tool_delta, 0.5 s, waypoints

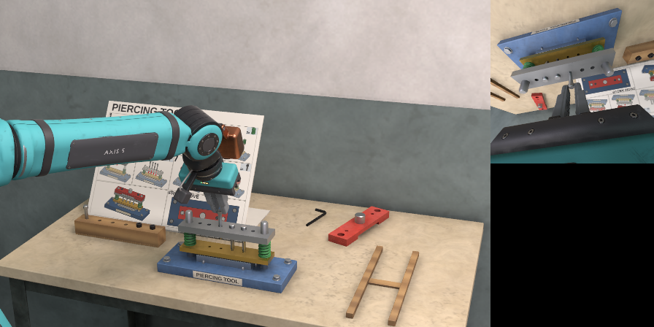R -62 627 1438, 17 87 46, -94 0 35, 11. Camera 776, 0 35 94, 100 1 0

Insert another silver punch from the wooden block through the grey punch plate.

R514501526500500500489
